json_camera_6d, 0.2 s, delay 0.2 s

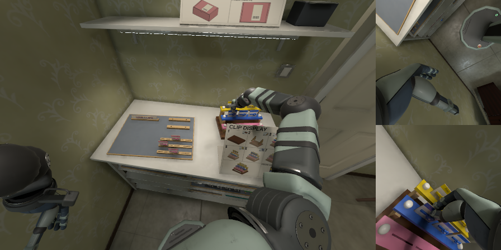R 301 -96 840, 5 63 78, 9 -78 62, 0, tips 12 34 105, 20 43 106, 5 46 105, -9 36 47. L -317 257 281, -9 98 -16, 27 -13 -95, 81, tips 13 10 103, 18 -89 104, 3 -90 105, -11 -90 102. Base. Head -26 47. Camera 718, 0 -68 -73
{"right": {"position": [0.301, -0.096, 0.840], "rotation": [-0.994, -0.037, 0.098, 0.090, -0.778, 0.622], "gripper": 0.000, "thumb": [0.012, 0.034, 0.105], "index": [0.020, 0.043, 0.106], "middle": [0.005, 0.046, 0.105], "ring": [-0.009, 0.036, 0.047]}, "left": {"position": [-0.317, 0.257, 0.281], "rotation": [0.958, 0.132, 0.255, 0.272, -0.127, -0.954], "gripper": 0.081, "thumb": [0.013, 0.010, 0.103], "index": [0.018, -0.089, 0.104], "middle": [0.003, -0.090, 0.105], "ring": [-0.011, -0.090, 0.102]}, "base": [0.000, 0.000, 0.000], "head": [-0.449, 0.821]}

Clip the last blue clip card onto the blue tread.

{"right": {"position": [0.303, -0.093, 0.842], "rotation": [-0.996, -0.066, 0.067, 0.093, -0.784, 0.614], "gripper": 0.000, "thumb": [0.014, 0.044, 0.101], "index": [0.019, 0.040, 0.104], "middle": [0.005, 0.042, 0.103], "ring": [-0.009, 0.036, 0.047]}, "left": {"position": [-0.317, 0.257, 0.281], "rotation": [0.958, 0.133, 0.255, 0.272, -0.127, -0.954], "gripper": 0.081, "thumb": [0.013, 0.010, 0.103], "index": [0.018, -0.089, 0.104], "middle": [0.003, -0.089, 0.105], "ring": [-0.011, -0.090, 0.102]}, "base": [0.000, 0.000, 0.000], "head": [-0.449, 0.821]}
